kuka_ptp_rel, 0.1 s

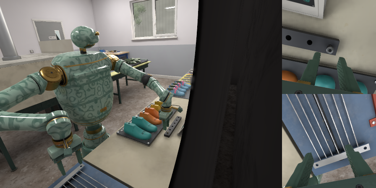R joints 48 81 -56 118 107 -98 -105, 365 -400 142, 1 0 -100, -16 -99 0, 60. L joints 68 18 -72 64 95 -104 76, 558 136 67, 0 0 -100, 0 -100 0, 32. Torso joints 363. Base. Camera 873 -620 625, -51 78 -37, 85 53 -6

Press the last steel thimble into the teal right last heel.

R: PTP_REL {A1 -0.01, A2 0.07, A3 0.00, A4 0.15, A5 -0.02, A6 0.02, A7 0.09}
L: PTP_REL {A1 -0.35, A2 -0.69, A3 0.08, A4 -1.70, A5 -0.86, A6 1.12, A7 -1.39}
